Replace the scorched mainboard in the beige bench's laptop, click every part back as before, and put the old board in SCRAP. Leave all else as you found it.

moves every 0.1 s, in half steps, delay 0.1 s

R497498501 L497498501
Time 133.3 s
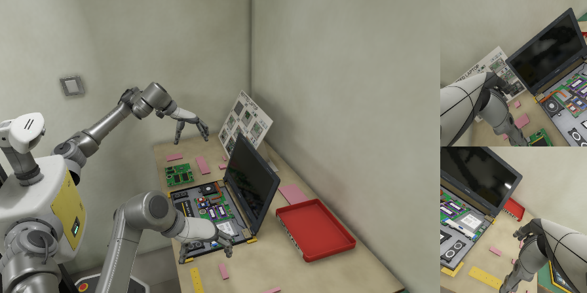C532 R480656366500600500597500525104t509490633i525612635m507613635r489613631e426651289 L463636485500600500403500475104t509510633i525388635m506387635r489387631e390613549

R497496501 L497496501
R497490501e503496503 L497492501e503496499
R497484501e503488503 L497486501e502488501
R497476501e502480501 L497478501e502480501
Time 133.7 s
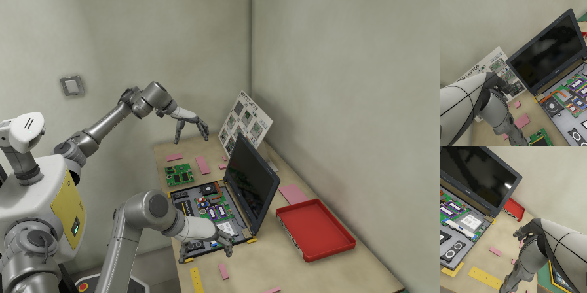C532 R480655366500600500597500525104t509490633i525612635m507613635r489613631e426650289 L463635485500600500403500475104t509510633i525388635m506387635r489387631e390613549

R497470501e502474501 L496470500e503474499
R497464501e502468501 L496464500e503470499
R498458499e503464503 L497458501e503464499
R498452499e503460503 L497452501e503458499
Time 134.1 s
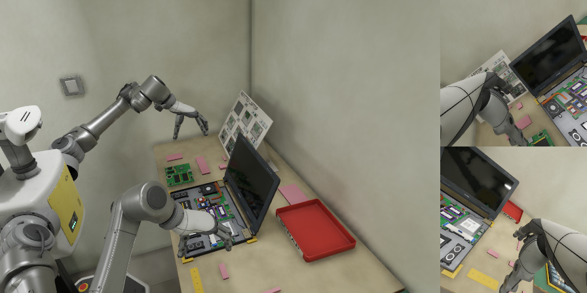C532 R480649366500600500597500525104t509490633i525612635m507613635r489613631e426644289 L463628485500600500403500475104t509510633i525388635m506387635r489387631e390607549

R497446501e505454504 L497446501e503454499
R497444501e505450504 L497444501e503452497
R496448500e503454503 L497448501e503454499
R497452501e503456503 L497452501e503456499
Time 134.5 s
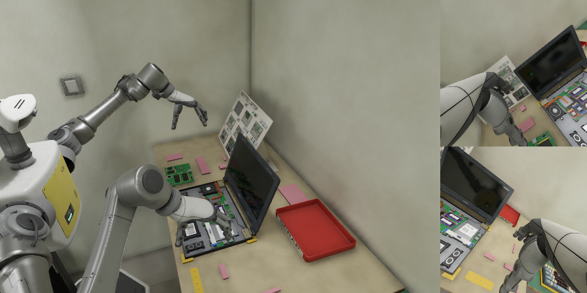C532 R481638366500600500597500525104t509490633i525612635m507613635r489613631e426634289 L463617485500600500403500475104t509510633i525388635m506387635r489387631e390597549

R497454501e503458503 L497454501e503456499
R497452501e503456503 L497454501e503456499
R497452501e503456503 L497454501e503456499
R497452501e503456503 L497452501e503456499
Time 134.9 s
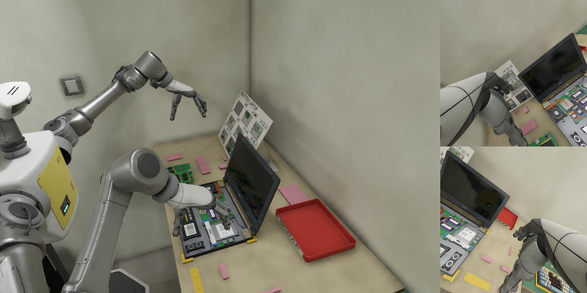C532 R480628366500600500597500525104t509490633i525612635m507613635r489613631e426625289 L463608485500600500403500475104t509510633i525388635m506387635r489387631e390587549

R497452501e503456503 L497452501e503456499
R497452501e503456503 L497452501e503456499
R497454501e501458503 L496456500e502458501
R496454500e501458503 L496454500e502458501
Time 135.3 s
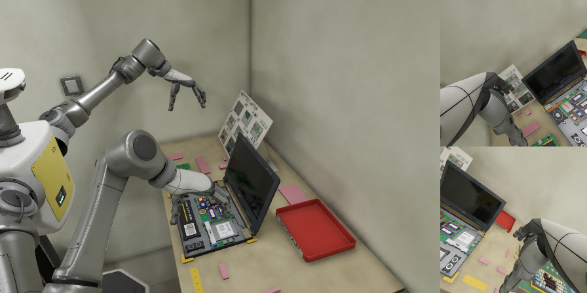C532 R481618366500600500597500525104t509490633i525612635m507613635r489613631e426615289 L463598485500600500403500475104t509510633i525388635m506387635r489387631e390577549

R496450500e503456503 L497452501e503456499
R497450501e503454503 L497450501e503456499
R497454501e503456503 L497454501e503458499
R497456501e503460503 L497456501e503460499
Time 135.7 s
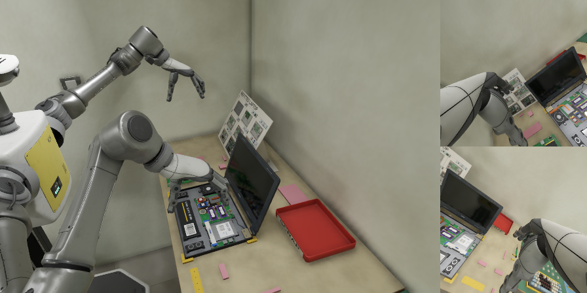C532 R480609366500600500597500525104t509490633i525612635m507613635r489613631e426605289 L463588485500600500403500475104t509510633i525388635m506387635r489387631e390568549

R497456501e503462503 L497458501e503462499
R497458501e503462503 L497458501e503462499
R497458501e503462503 L496458500e502462501
R496454500e503460503 L496456500e502460501
